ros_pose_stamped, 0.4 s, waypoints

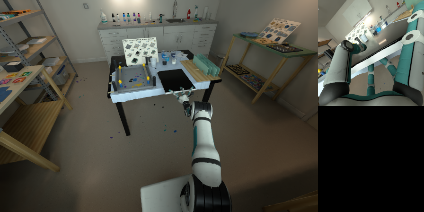R 891 -244 11, 98 -1 18, 18 0 -98, 48, tips 0 -32 147, 111 -36 131, 19 26 146, -19 26 146, -112 -36 130. Base. Camera 23 167 718, 70 -16 -70, -23 -97 0
pose: {position: {x: 0.8906, y: -0.2436, z: 0.0107}, orientation: {x: -0.451, y: 0.457, z: -0.543, w: 0.541}}
gripper: {position: 0.0480}
thumb: {thumb_x: 0.0000, thumb_y: -0.0318, thumb_z: 0.1468}
index: {index_x: 0.1113, index_y: -0.0363, index_z: 0.1306}
middle: {middle_x: 0.0189, middle_y: 0.0259, middle_z: 0.1464}
ring: {ring_x: -0.0188, ring_y: 0.0261, ring_z: 0.1461}
little: {little_x: -0.1119, little_y: -0.0361, little_z: 0.1302}
base: {forward: 0.0000, left: 0.0000, turn_left: 0.000}

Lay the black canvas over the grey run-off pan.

pose: {position: {x: 0.9250, y: -0.2445, z: 0.0128}, orientation: {x: -0.455, y: 0.457, z: -0.544, w: 0.538}}
gripper: {position: 0.0409}
thumb: {thumb_x: 0.0000, thumb_y: -0.0268, thumb_z: 0.1468}
index: {index_x: 0.1124, index_y: -0.0368, index_z: 0.1295}
middle: {middle_x: 0.0159, middle_y: 0.0219, middle_z: 0.1464}
ring: {ring_x: -0.0169, ring_y: 0.0231, ring_z: 0.1461}
little: {little_x: -0.1136, little_y: -0.0371, little_z: 0.1284}
base: {forward: -0.0004, left: 0.0001, turn_left: 0.000}
